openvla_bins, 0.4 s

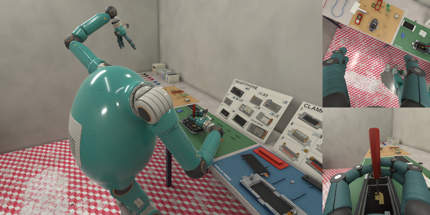R 202 40 1180, -41 -41 82, 91 -17 37, 9, tips 0 -14 128, 12 13 131, -12 13 130. L -234 -424 1288, 32 70 64, 70 28 -66, 126, tips 0 75 145, 12 -74 147, -12 -74 147. Base. Camera 626, -2 -91 -42

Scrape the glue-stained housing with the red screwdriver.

133 132 119 128 128 128 0 128 127 129 128 128 128 128 128 128 128 128 128 128 128 128 255 128 128 128 128 128 128 128 128 128 128 128 128
